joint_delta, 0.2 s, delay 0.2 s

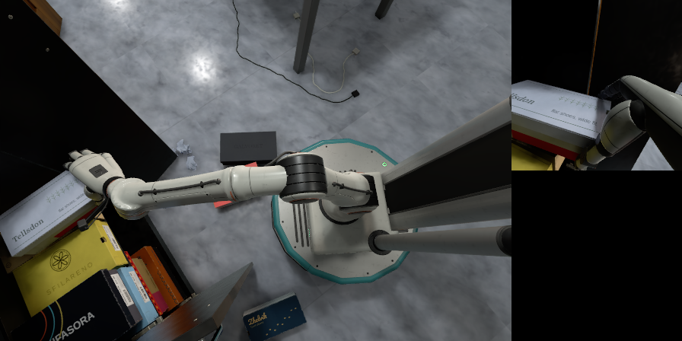R joints -1 30 76 -71 36 97, 902 -74 641, 56 4 -83, 52 -80 31, 134, tips 20 -12 176, 29 148 177, 5 139 180, -18 137 174, -38 131 153. Torso joints 6. Base. Camera 359 135 1468, 2 -26 -97, -100 6 -3

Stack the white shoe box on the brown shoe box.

R500502512481491529485t501537505i497477505m502473498r501497501l499504498 B500500500
